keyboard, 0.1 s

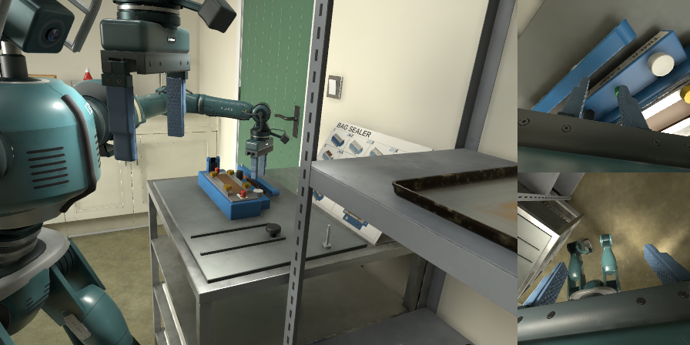R -116 98 408, 0 100 0, -21 0 -98, 110. L 19 387 1159, 0 100 0, -49 0 -87, 42. Base. Camera 481, 2 31 95, 100 -5 0

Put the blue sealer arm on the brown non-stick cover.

L> d3 w2 e4
